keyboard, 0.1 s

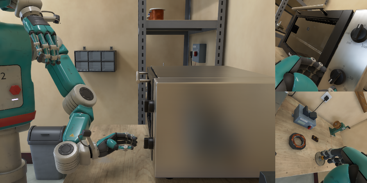R -188 31 503, 0 100 0, 71 0 -71, 63, tips 10 -8 81, 14 69 82, 3 70 83, -8 70 80, -19 69 68. L -14 251 581, 97 4 -24, -24 20 -95, 25, tips 10 -13 82, 14 -48 82, 2 -48 83, -8 -49 80, -18 -50 72. Camera 345, 0 19 98, 100 0 0

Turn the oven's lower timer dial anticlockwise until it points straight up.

-
